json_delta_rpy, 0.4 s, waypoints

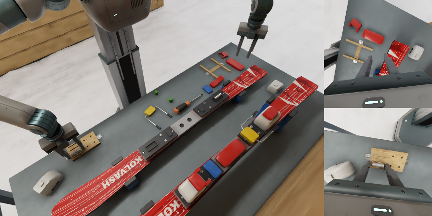R 322 -499 37, 0 0 -100, 0 100 0, 58. L 451 473 144, 0 0 -100, 86 51 0, 45. Base. Camera 833 -361 801, -48 33 -81, 62 78 -4

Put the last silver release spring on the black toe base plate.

{"right": {"position": {"x": -0.2, "y": 0.3, "z": 0.3}, "rotation": {"roll": -0.3, "pitch": 0.1, "yaw": -0.3}, "grip": 0.26}, "left": {"position": {"x": -0.1, "y": 0.0, "z": 0.1}}}
